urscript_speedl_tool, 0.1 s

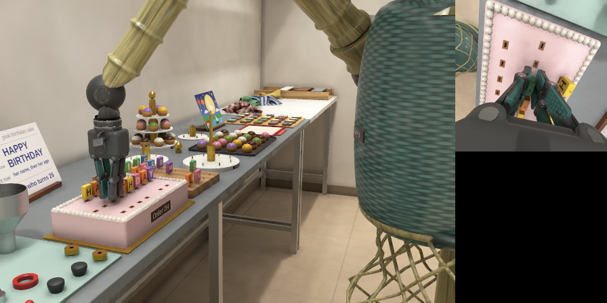R -278 348 1054, -1 100 0, -94 -1 34, 11. Base. Camera 447, 0 23 97, 100 0 0

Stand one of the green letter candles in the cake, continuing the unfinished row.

speedl(in_tool([0.000, 0.000, 0.000, 0.00, 0.00, 0.00]), a=5)
rq_move(177)
set_base([0.000, 0.000, 0.00])
